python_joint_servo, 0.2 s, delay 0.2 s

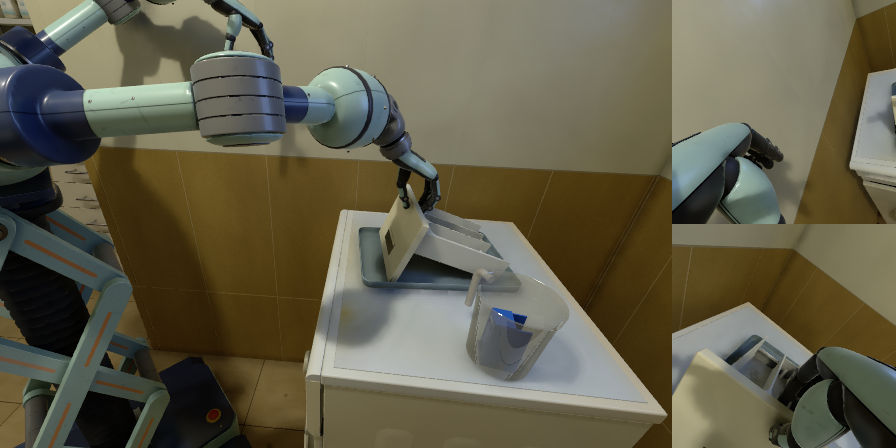R joints 102 47 -113 67 71 -61 68, 704 -443 1007, -1 4 -100, 78 -63 -3, 14, tips 16 38 124, 21 67 126, 4 67 125, -12 67 121. L joints 124 12 -88 87 86 -91 75, 538 -42 1277, 0 0 -100, -100 0 0, 96, tips 15 12 123, 21 -106 124, 4 -106 125, -13 -107 122. Torso joints 427. Camera 142 -819 1312, 58 65 -49, 76 -65 3
right.servo_j([1.783, 0.824, -1.973, 1.176, 1.237, -1.071, 1.185])
right.gripper.move(0.014)
right.move_thumb(0.016, 0.038, 0.124)
right.move_index(0.021, 0.067, 0.126)
right.move_middle(0.004, 0.067, 0.125)
right.move_ring(-0.012, 0.067, 0.121)
left.servo_j([2.158, 0.205, -1.540, 1.513, 1.498, -1.585, 1.306])
left.gripper.move(0.096)
left.move_thumb(0.015, 0.012, 0.123)
left.move_index(0.021, -0.106, 0.124)
left.move_middle(0.004, -0.106, 0.125)
left.move_ring(-0.013, -0.107, 0.122)
torso.move(0.427)

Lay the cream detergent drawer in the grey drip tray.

right.servo_j([1.783, 0.824, -1.974, 1.177, 1.235, -1.071, 1.187])
right.gripper.move(0.028)
right.move_thumb(0.015, 0.025, 0.125)
right.move_index(0.021, 0.075, 0.126)
right.move_middle(0.004, 0.074, 0.125)
right.move_ring(-0.012, 0.075, 0.121)
